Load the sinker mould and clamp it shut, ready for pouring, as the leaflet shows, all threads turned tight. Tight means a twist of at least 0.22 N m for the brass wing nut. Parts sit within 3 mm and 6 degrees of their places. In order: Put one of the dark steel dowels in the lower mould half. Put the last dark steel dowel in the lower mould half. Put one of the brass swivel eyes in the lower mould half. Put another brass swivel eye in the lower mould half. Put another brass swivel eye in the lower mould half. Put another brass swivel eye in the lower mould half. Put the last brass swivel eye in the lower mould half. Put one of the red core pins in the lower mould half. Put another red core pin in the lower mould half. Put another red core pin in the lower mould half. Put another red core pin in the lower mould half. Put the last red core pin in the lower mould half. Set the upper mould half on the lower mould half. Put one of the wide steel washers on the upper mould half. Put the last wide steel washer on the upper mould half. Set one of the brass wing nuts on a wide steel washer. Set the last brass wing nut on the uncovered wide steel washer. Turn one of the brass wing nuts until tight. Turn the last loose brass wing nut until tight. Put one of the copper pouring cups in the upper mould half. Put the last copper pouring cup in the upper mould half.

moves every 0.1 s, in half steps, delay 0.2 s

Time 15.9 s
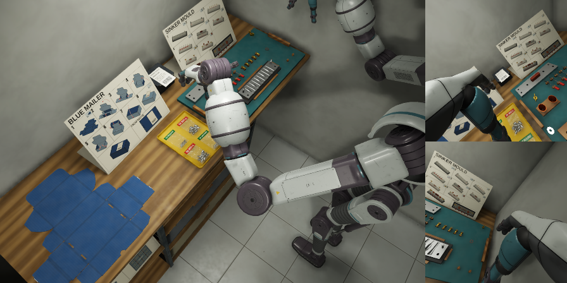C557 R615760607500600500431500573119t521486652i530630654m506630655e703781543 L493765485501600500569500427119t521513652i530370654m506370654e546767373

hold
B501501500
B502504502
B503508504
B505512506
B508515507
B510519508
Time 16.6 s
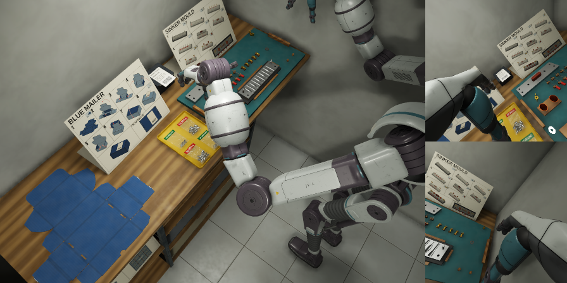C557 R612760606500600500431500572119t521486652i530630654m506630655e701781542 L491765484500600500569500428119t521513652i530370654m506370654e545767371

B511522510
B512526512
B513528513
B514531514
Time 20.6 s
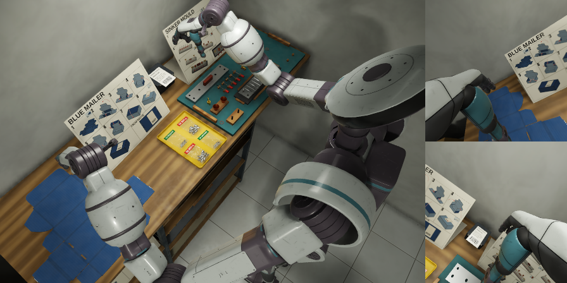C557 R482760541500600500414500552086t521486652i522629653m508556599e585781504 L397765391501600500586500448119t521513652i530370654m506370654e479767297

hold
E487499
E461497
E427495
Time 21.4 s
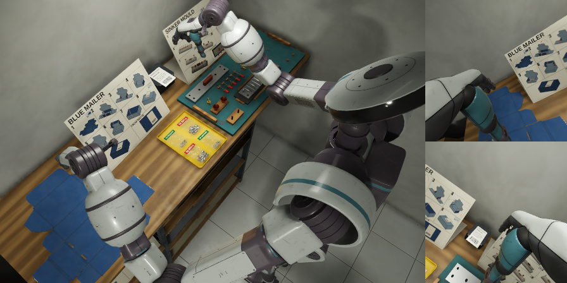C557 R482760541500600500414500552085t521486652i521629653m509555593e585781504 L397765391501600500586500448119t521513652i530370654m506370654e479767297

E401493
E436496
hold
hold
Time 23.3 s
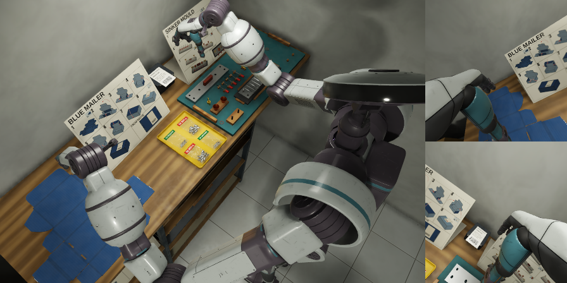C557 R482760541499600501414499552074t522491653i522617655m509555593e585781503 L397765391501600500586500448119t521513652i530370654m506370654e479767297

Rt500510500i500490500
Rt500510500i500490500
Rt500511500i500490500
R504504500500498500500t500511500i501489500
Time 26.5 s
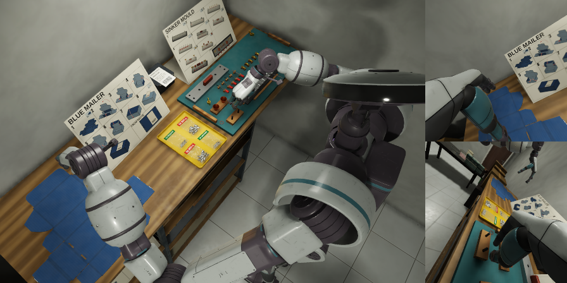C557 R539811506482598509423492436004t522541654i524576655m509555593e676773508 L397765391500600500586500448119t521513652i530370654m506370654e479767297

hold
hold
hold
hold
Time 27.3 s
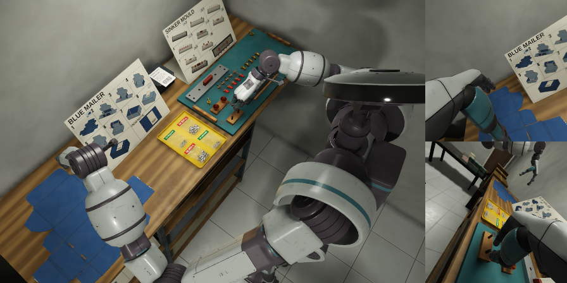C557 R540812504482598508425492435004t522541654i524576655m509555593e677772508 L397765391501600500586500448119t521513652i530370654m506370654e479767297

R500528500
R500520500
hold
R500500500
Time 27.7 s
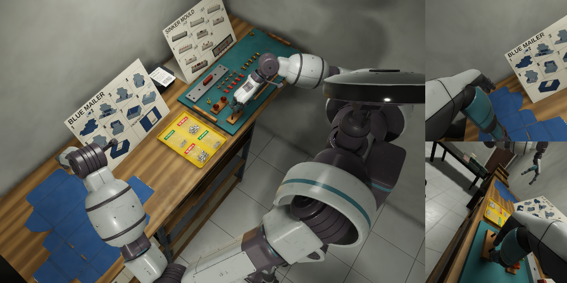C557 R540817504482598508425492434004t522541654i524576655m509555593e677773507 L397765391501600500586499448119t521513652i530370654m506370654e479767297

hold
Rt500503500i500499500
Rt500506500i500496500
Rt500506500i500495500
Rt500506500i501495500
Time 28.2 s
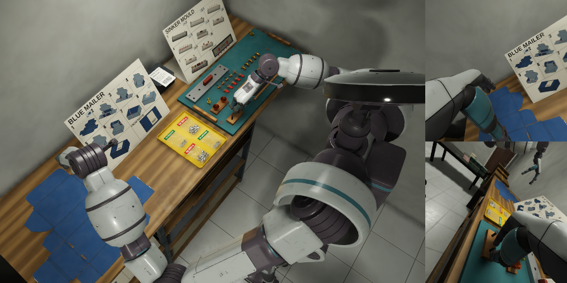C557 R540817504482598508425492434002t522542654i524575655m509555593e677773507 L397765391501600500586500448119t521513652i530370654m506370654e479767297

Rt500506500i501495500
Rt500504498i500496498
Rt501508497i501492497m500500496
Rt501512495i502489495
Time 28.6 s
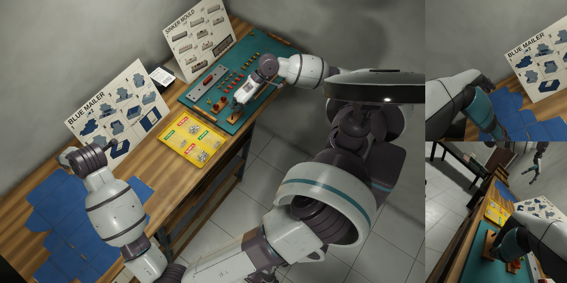C557 R540817504482598508425492434000t521547654i524572656m509555593e677773507 L397765391501600500586500448119t521513652i530370654m506370654e479767297

Ri502489496m500500496
Rm500500496
Rm500500496
Rm500500496
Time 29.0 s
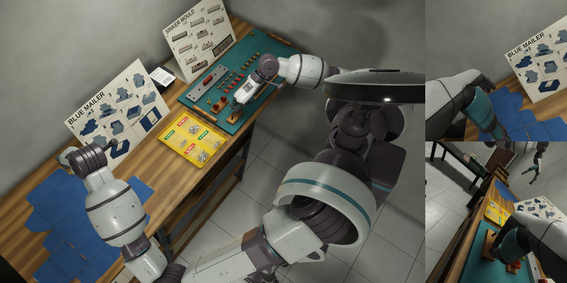C557 R540817504482598508425492434000t521548653i525570654m509555588e677773507 L397765391501600500586500448119t521513652i530370654m506370654e479767297

hold
R500498500t503511497m500500496
R500484500
R502470502m500500496
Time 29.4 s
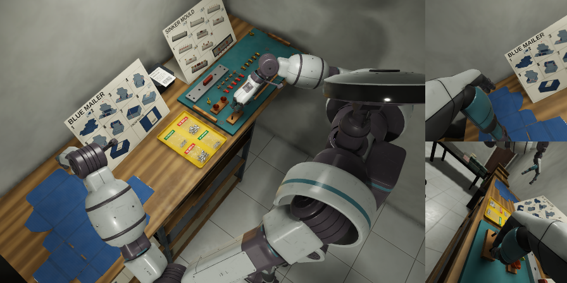C557 R540817504482598508425492434000t521548653i525570654m509555584e677773507 L397765391501600500586500448119t521513652i530370654m506370654e479767297

R505460510
R513460525498502500500
R525468551
R538478572500504500500
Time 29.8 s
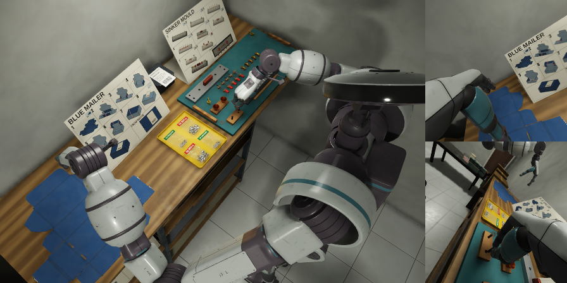C557 R541810506482598508425492434000t521548653i525570654m509555579e677771509 L397765391501600500586500448119t521513652i530370654m506370654e479767297

R544486582500504500500e530474502
R542494578500504500500
R529506558
R516510537
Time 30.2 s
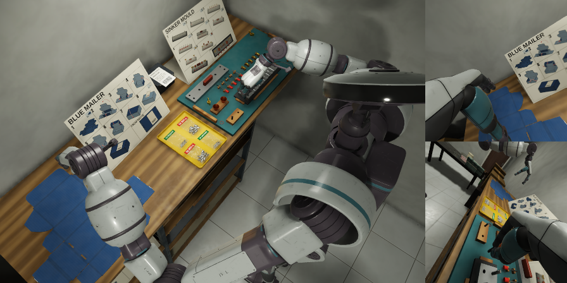C557 R549806521482598508424491436000t521548653i525570654m509555579e683764510 L397765391501600500586500448119t521513652i530370654m506370654e479767297

R507510516
R504506508
hold
hold
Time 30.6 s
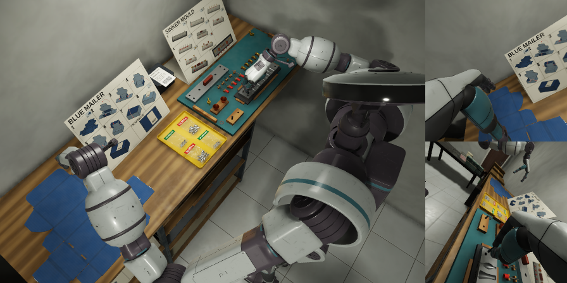C557 R552807528482598508423491437000t521548653i525570654m509555579e685763510 L397765391501600500586500448119t521513652i530370654m506370654e479767297

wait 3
R500502500
R500506500
R500510500
R500512500
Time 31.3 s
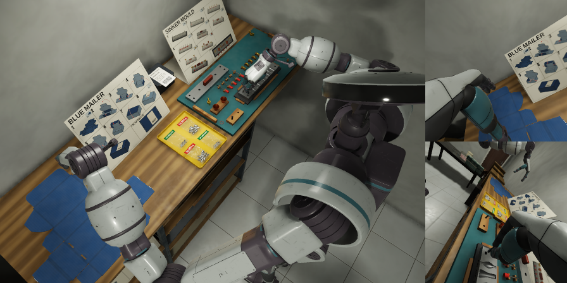C557 R552808528482598508423492437000t521548653i525570654m509555579e685763510 L397765391501600500586500448119t521513652i530370654m506370654e479767297

R500512500t503512496i501490497m500501499
R500510500
R500506500
R500504500
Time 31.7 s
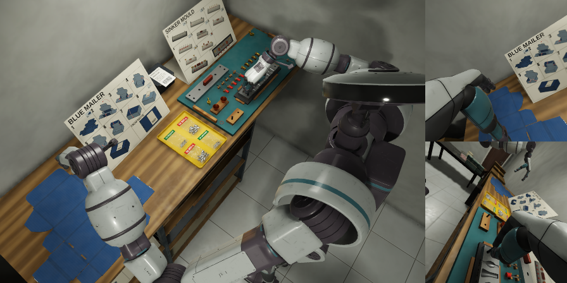C557 R552810528482598508423492437000t521548653i524571654m509555579e685764509 L397765391501600500586500448119t521513652i530370654m506370654e479767297

R500506500
R500508500
R500508500
R500510500
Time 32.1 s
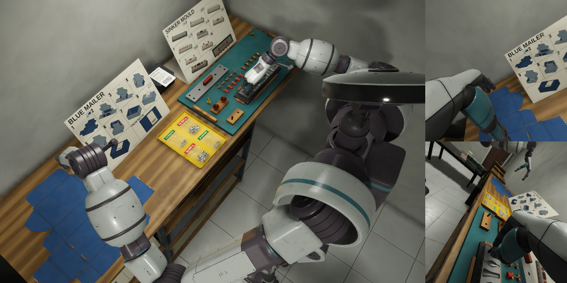C557 R552812528482598508423492437000t521548653i524571655m509556578e685765509 L397765391501600500586500448119t521513652i530370654m506370654e479767297

R500510500
R500510500
R500508500
hold
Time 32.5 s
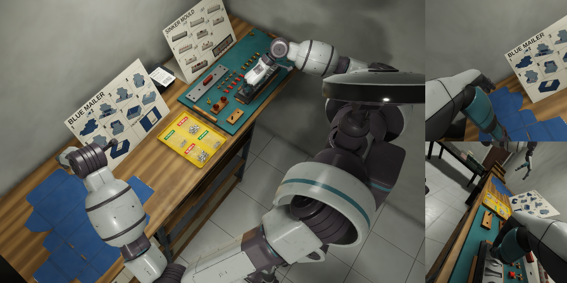C557 R552814528482598508423492437000t521548653i524571655m509556578e685765508 L397765391501600500586500448119t521513652i530370654m506370654e479767297

Rt504511497
hold
hold
Rt502508498i501493498
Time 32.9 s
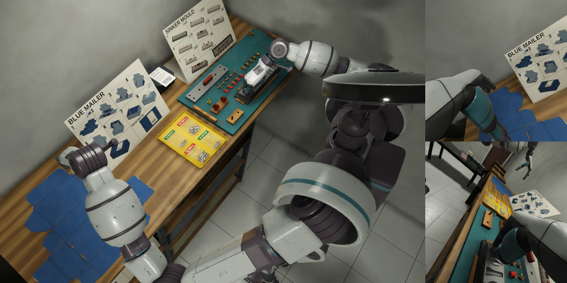C557 R552814528482598508423492437000t522548653i524571655m509556578e685766508 L397765391501600500586500448119t521513652i530370654m506370654e479767297

R500502500t500502499i500498499
Rt500500499i500501500
Rt500499500
Ri500501500
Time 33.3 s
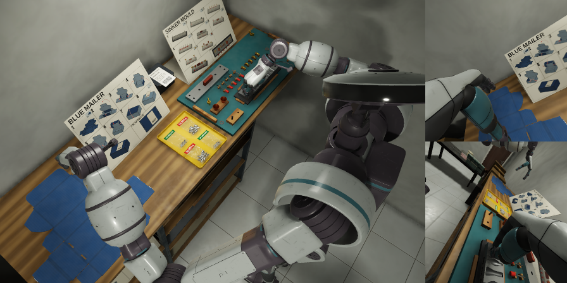C557 R552815528482598508423492437000t521547653i524571655m509556578e685766508 L397765391501600500586500448119t521513652i530370654m506370654e479767297

R500498500t501499500i500501500
R500488500t500496500i499504500
R496478496
R487476481t500496500i500502500m500500502
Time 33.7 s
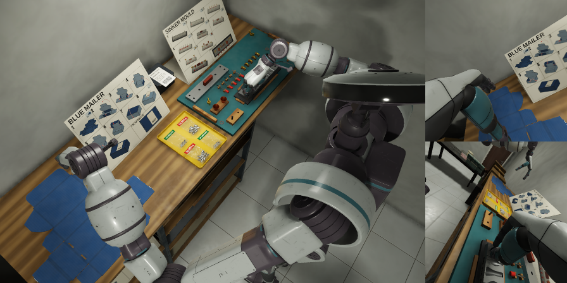C557 R552814528482598508423492437000t522545653i524573655m509556578e685766508 L397765391501600500586499448119t521513652i530370654m506370654e479767297

R476482461500500498500
R463488438i500499500m500499509
R452494419500498500500m500499505
R447498411500496502500m499499508
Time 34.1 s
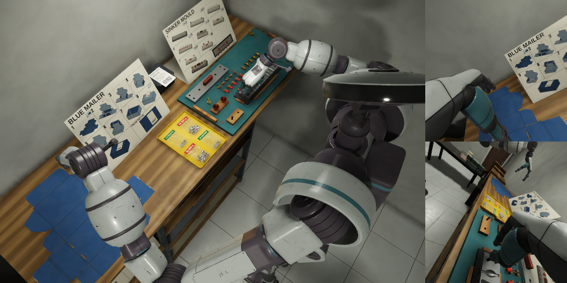C557 R549810522483598509423492437004t521541653i524576655m509556580e684765509 L397765391501600500586500448119t521513652i530370654m506370654e479767297

R447500411500496502500m499500507
R450502415500496500500e452542491
R458504428
R471510452m500500501
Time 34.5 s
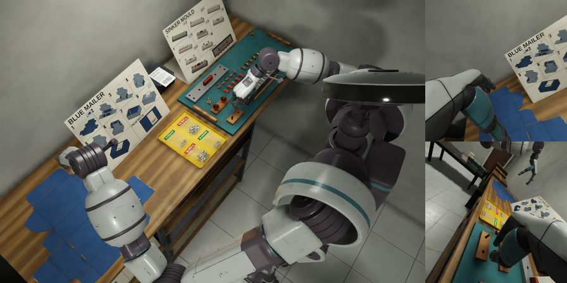C557 R538810504483598509424493435003t522541653i524575655m508554591e676770510 L397765391501600500586499448119t521513652i530370654m506370654e479767297

R485518473m500500501
R495514490
R498508498
hold
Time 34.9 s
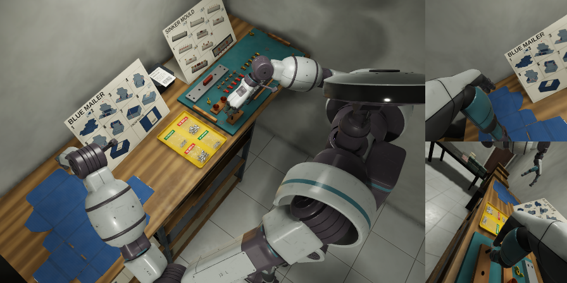C557 R532812494483598509425493434003t522541653i524575655m508554593e669777508 L397765391501600500586499448119t521513652i530370654m506370654e479767297

hold
hold
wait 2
R502504498500500502500
R502510498
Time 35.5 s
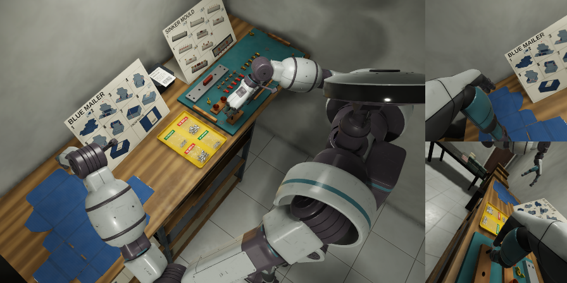C557 R532813494483598508425493434003t522541653i524575655m508554593e669777508 L397765391501600500586500448119t521513652i530370654m506370654e479767297

R502518498
R500522498
R500516500
hold
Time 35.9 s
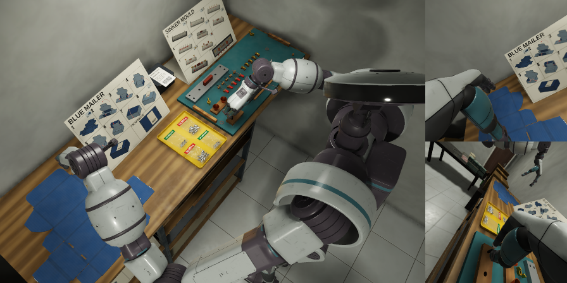C557 R532815494482598508425492434003t522541653i524575655m508554593e670778507 L397765391501600500586500448119t521513652i530370654m506370654e479767297

hold
hold
R500502500t500501500i500499500
Rt500505500i501496500
hold
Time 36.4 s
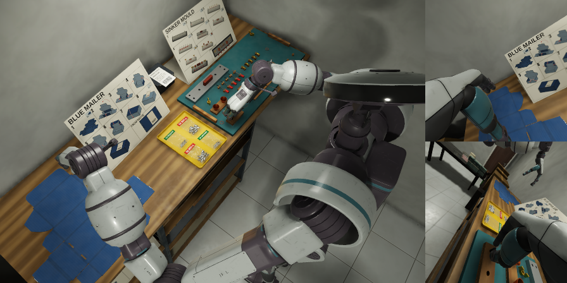C557 R532817494482598508425492434003t522541653i524575655m508554593e670778506 L397765391501600500586500448119t521513652i530370654m506370654e479767297

Rt500505500i501495500
Rt500504500i500496500
Rt500502499i500498499
Rt501506497i501494497m500500497
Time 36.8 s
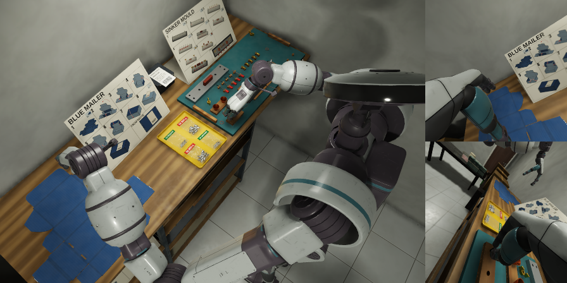C557 R532817494482598508425492434000t522545653i525571655m508554593e670779506 L397765391501600500586500448119t521513652i530370654m506370654e479767297

Rt501511496i502490496m500499496
Rm500500496
Rm500500496
Rm500500496
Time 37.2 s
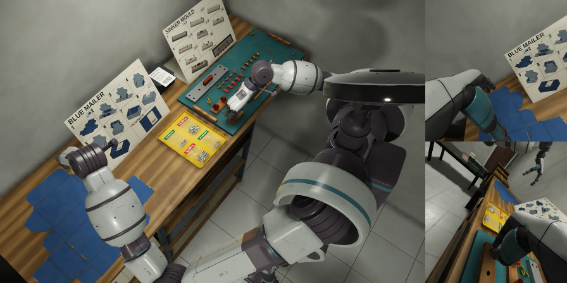C557 R532817494482598508425492434000t522546653i525570654m508554590e670778506 L397765391501600500586500448119t521513652i530370654m506370654e479767297

Rm500500496
Rm500500496
R500496500
R500484500m501500496
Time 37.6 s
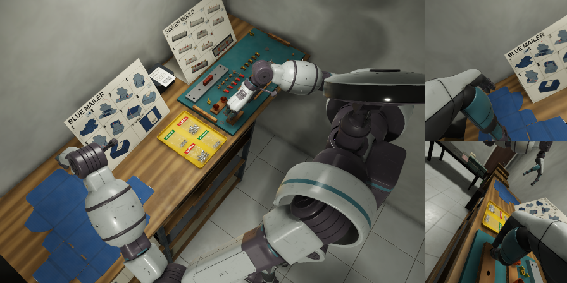C557 R532817494482598508425492434000t521547653i525570654m508554585e670778506 L397765391501600500586500448119t521513652i530370654m506370654e479767297

R502470500
R506458508
R513454521t502510497m500501498
R530464544e527468513
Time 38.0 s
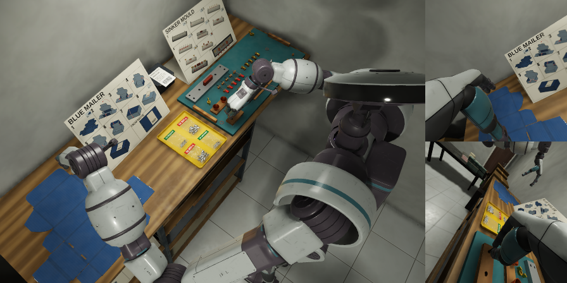C557 R532814494482598508425492434000t521547653i525570654m509554580e670777507 L397765391501600500586500448119t521513652i530370654m506370654e479767297

R545478562
R554490577
R558494583
R560498583500502500500e546468494
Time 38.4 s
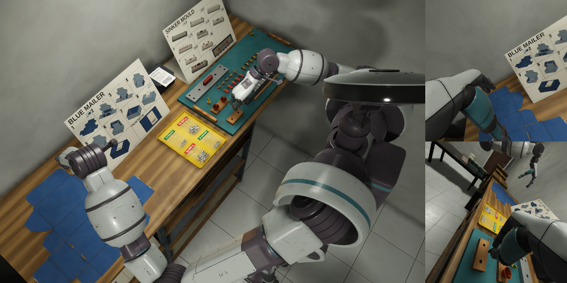C557 R538806502482598508425492434000t521547653i525570654m509555579e676770510 L397765391501600500586499448119t521513652i530370654m506370654e479767297

R558498583
R558500583
R556498585500502498500
R558498583
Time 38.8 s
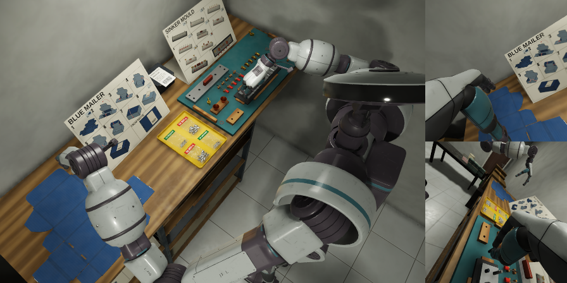C557 R551805520481598508425491435000t521547653i525570654m509555579e686763509 L397765391501600500586500448119t521513652i530370654m506370654e479767297

R558498583500502498500
R558498585
R558500585
R558500583502502498500
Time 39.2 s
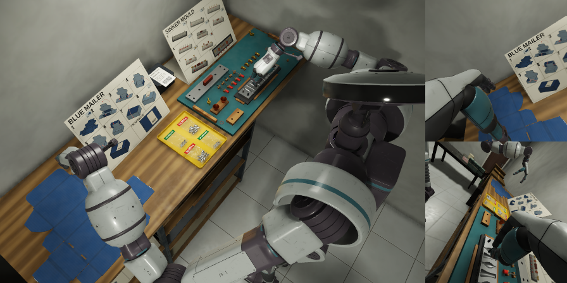C557 R563804538481598508424491436000t521547653i525570654m509555579e691759508 L397765391501600500586500448119t521513652i530370654m506370654e479767297

R558500583
R558500583
R558498583e499480514
R554502579500502498500
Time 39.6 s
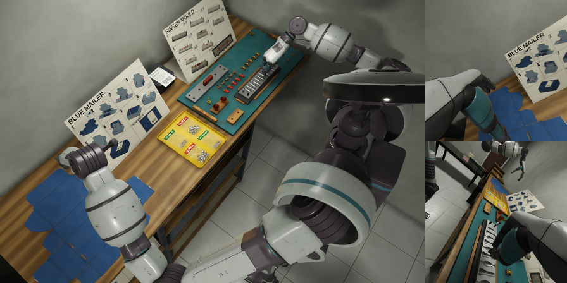C557 R576804556481598508423491436000t521547653i525570654m509555579e693758507 L397765391501600500586500448119t521513652i530370654m506370654e479767297

R548508571
R533516550
R519520527
R507516512
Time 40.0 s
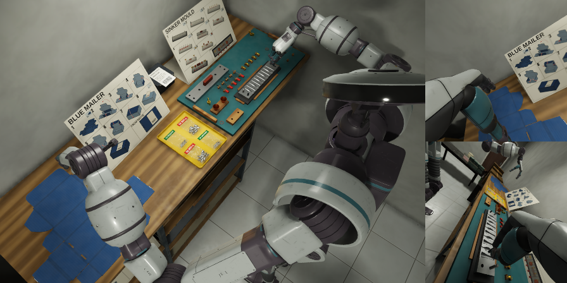C557 R587804573481598508423490437000t521547653i525570654m509555579e692755510 L397765391500600500586500448119t521513652i530370654m506370654e479767297

R504508504
hold
hold
hold
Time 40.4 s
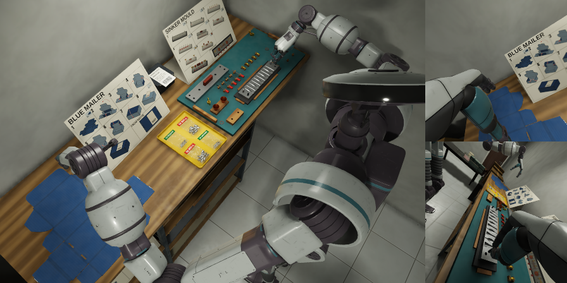C557 R590807577482598508423491437000t521547653i525570654m509555579e691756510 L397765391501600500586500448119t521513652i530370654m506370654e479767297

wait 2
R500502502
R498508502500500498500
R498512502
R498512500
R498510500
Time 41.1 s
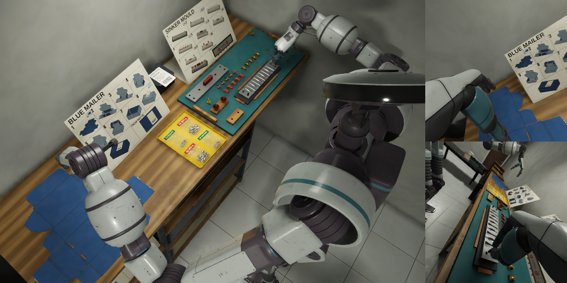C557 R590808577482598508423492437000t521547653i525570654m509555579e691756511 L397765391501600500586500448119t521513652i530370654m506370654e479767297

R500508500t503509497
R500506500
R500506500
R500506500
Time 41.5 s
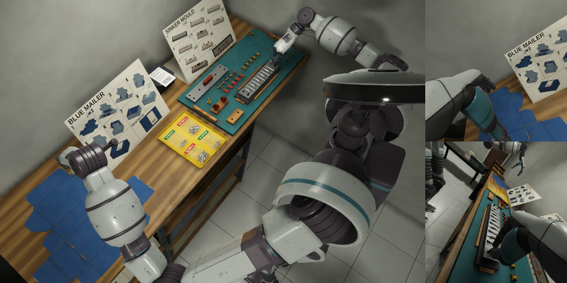C557 R590811577483598508423492437000t522547653i525570654m509555579e691756511 L397765391501600500586500448119t521513652i530370654m506370654e479767297

R500506500
R500508500
R500510500
R500512500
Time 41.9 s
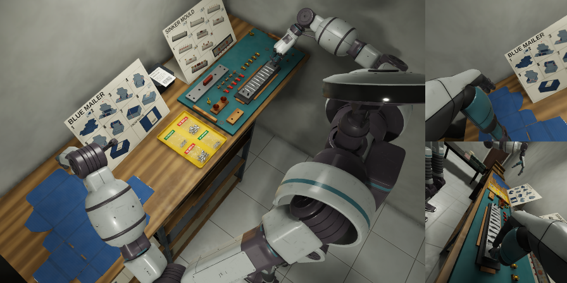C557 R590812577483598508423492437000t522547653i525570654m509555579e690757510 L397765391501600500586500448119t521513652i530370654m506370654e479767297

R500512500
R500508500
R500506500
Re502492504
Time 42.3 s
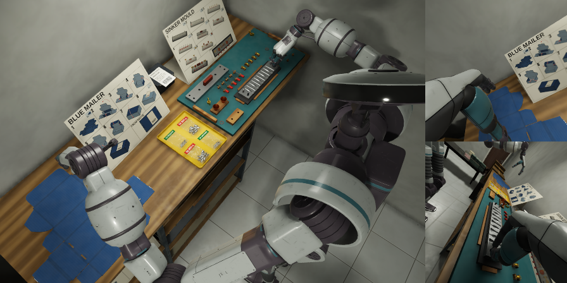C557 R590814577483598508423492437000t522547653i525570654m509555579e690758510 L397765391501600500586500448119t521513652i530370654m506370654e479767297

R500500500e500500500
hold
R500500500
hold
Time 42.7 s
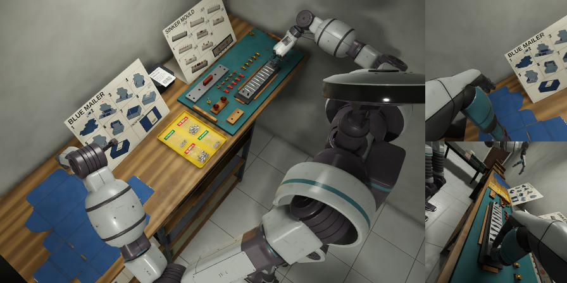C557 R590815577483598509423492437000t522547652i525570654m509555579e690757510 L397765391501600500586500448119t521513652i530370654m506370654e479767297

hold
hold
R502500500i501491497
R502500500498500502500t501504499i500496499
Rt500499500i500501500
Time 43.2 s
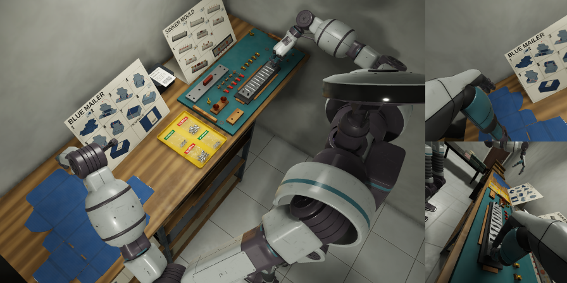C557 R590815577483598509423492437000t522547652i525570654m509555579e690758510 L397765391501600500586500448119t521513652i530370654m506370654e479767297

hold
Rt500499500
Rt500499500i500501500
R500490500502500498500t500498500i500502500
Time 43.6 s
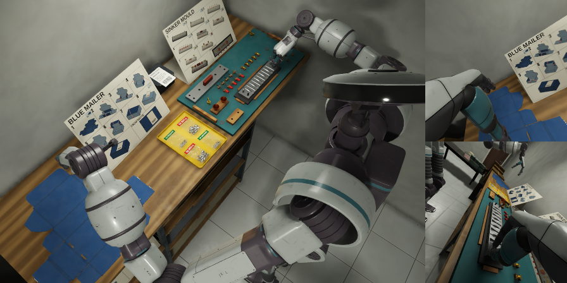C557 R590815577482598508423491437000t522546653i525572655m509555579e690758510 L397765391501600500586500448119t521513652i530370654m506370654e479767297

R498480500t500495500i499504500
R498468500t500495500m500500502
R500466500t500496500i499503500m500499507
R500476500t500497500m500497507
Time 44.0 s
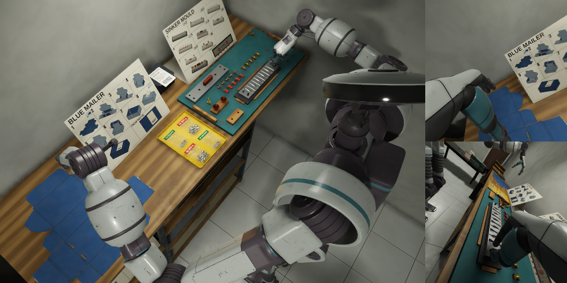C557 R590812577483598509423492437001t522543653i525574655m509555579e690757510 L397765392501600500586500448119t521513652i530370654m506370654e479767297

R500492500i500502500m499499507
Rm499501505
Rm500501505
Rt500499501m500500502
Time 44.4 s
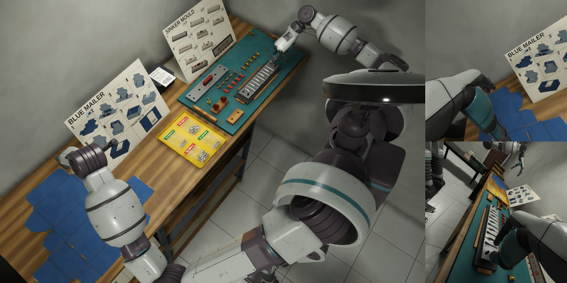C557 R590808577483598509423492437006t522539653i524577655m509553586e691756511 L397765391501600500586500448119t521513652i530370654m506370654e479767297

Rt500494502i499507502
Rt499479503i497524503m500500501
Rt500463501i498540500m500500502
Rt500459498i499540496
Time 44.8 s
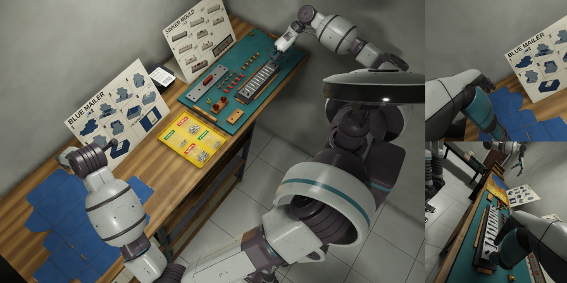C557 R590808577483598509423492437010t521537654i524580655m509554590e691756511 L397765391501600500586500448119t521513652i530370654m506370654e479767297

Rt501470496i500526495m500501502
Rt500484497
hold
hold
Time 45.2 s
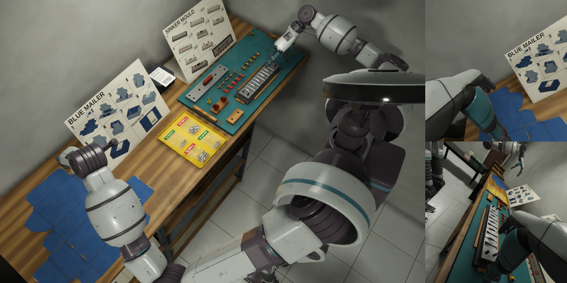C557 R590808577483598509423492437077t521493654i521626654m509554592e691756511 L397765391501600500586500448119t521513652i530370654m506370654e479767297

hold
hold
R487502517500504498500t500507501i500490502
R474504537500510498500t500511501i500487502
R468504544498526498500t500512501i500486501
